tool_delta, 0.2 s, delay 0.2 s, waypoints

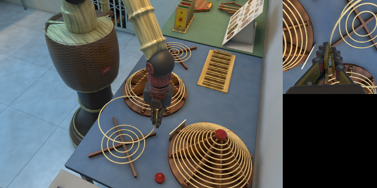R 56 672 486, 0 100 -1, -97 1 23, 3. Base. Camera 825, 0 73 68, 100 0 0

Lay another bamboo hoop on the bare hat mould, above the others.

R432488421499499493497
